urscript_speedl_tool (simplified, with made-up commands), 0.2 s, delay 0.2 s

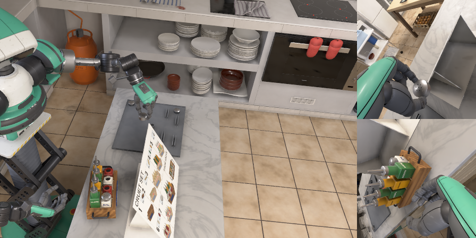R -362 1093 783, 30 7 95, 63 74 -26, 30, tips 15 24 125, 21 70 125, 4 69 125, -12 70 122, -28 72 109. L -66 909 1055, -1 100 0, -77 -1 64, 16, tips 15 -26 124, 15 -70 125, 7 -44 63, -10 -42 56, -22 -41 51. Base. Camera 1232, 6 66 75, 100 -9 0

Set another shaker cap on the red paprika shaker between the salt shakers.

right: speedl(in_tool([0.000, 0.000, 0.000, 0.00, 0.00, 0.00]), a=5)
right: rq_move(175)
right: set_thumb([0.000, 0.000, 0.000])
right: set_index([0.000, 0.000, 0.000])
right: set_middle([0.000, 0.000, 0.000])
right: set_ring([0.000, 0.000, 0.000])
right: set_little([0.000, 0.000, 0.000])
left: speedl(in_tool([0.227, -0.038, -0.048, -0.01, 0.00, 0.06]), a=5)
left: rq_move(254)
left: set_thumb([0.000, 0.000, 0.000])
left: set_index([0.000, 0.000, 0.000])
left: set_middle([0.000, 0.000, 0.000])
left: set_ring([0.000, 0.000, 0.000])
left: set_little([0.000, 0.000, 0.000])
set_base([0.000, 0.000, 0.00])
